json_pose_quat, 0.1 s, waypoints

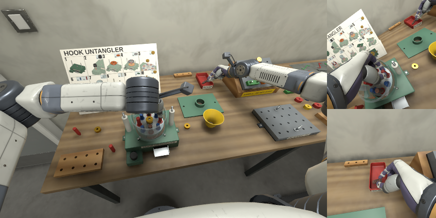R 711 -395 59, 24 52 -82, 90 -43 0, 1, tips 15 35 124, 17 57 126, 6 45 63, -10 43 56, -22 41 51. L 441 -58 143, 1 -18 -98, -100 1 -1, 2, tips 16 -34 124, 16 -57 125, 7 -45 62, -10 -43 56, -22 -42 50. Base. Head -10 49. Camera 127 -14 523, 65 -12 -75, -18 -98 0
{"right": {"position": [0.711, -0.395, 0.059], "rotation": [0.162, -0.805, -0.511, -0.254], "gripper": 0.001, "thumb": [0.015, 0.035, 0.124], "index": [0.017, 0.057, 0.126], "middle": [0.006, 0.045, 0.063], "ring": [-0.010, 0.043, 0.056], "little": [-0.022, 0.041, 0.051]}, "left": {"position": [0.441, -0.058, 0.143], "rotation": [0.058, 0.700, -0.709, 0.066], "gripper": 0.002, "thumb": [0.016, -0.034, 0.124], "index": [0.016, -0.057, 0.125], "middle": [0.007, -0.045, 0.062], "ring": [-0.010, -0.043, 0.056], "little": [-0.022, -0.042, 0.050]}, "base": [0.000, 0.000, 0.000], "head": [-0.183, 0.849]}

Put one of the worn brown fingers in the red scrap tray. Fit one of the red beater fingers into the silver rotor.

{"right": {"position": [0.709, -0.395, 0.053], "rotation": [0.159, -0.806, -0.512, -0.251], "gripper": 0.000, "thumb": [0.018, 0.051, 0.118], "index": [0.018, 0.042, 0.120], "little": [-0.021, 0.041, 0.051]}, "left": {"rotation": [0.059, 0.699, -0.709, 0.064], "gripper": 0.000, "thumb": [0.017, -0.049, 0.118], "index": [0.018, -0.042, 0.120], "middle": [0.006, -0.044, 0.064], "ring": [-0.011, -0.042, 0.056], "little": [-0.021, -0.041, 0.051]}, "head": [-0.201, 0.847]}
